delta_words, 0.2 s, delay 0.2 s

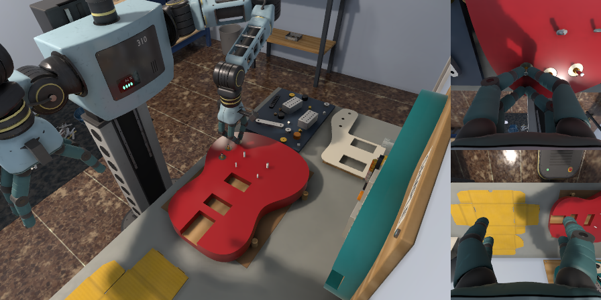R -305 363 298, 0 100 0, 60 0 80, 112, tips 19 -66 131, 19 66 131, -19 66 131, -19 -66 131. L -19 625 688, 0 100 0, -60 0 -80, 1, tips 19 9 131, 19 -9 132, -19 -8 131, -19 4 131. Base. Camera 684, -5 71 71, 100 7 0

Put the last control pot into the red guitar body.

R right 0t500500500i500500500m500500500r500500500 L right 0 open 24t500513500i500486500m500487500r500516500 B500500500
